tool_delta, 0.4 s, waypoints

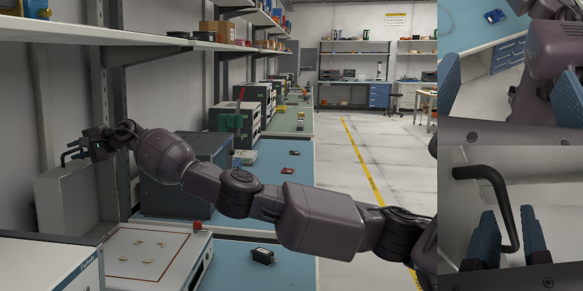R -398 259 1149, -93 29 22, -28 -96 7, 24. L 466 212 598, -60 50 63, 71 -3 70, 94. Camera 1467, 0 21 98, 100 0 0

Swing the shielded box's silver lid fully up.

R498502427498500500540 L500500499500500500500
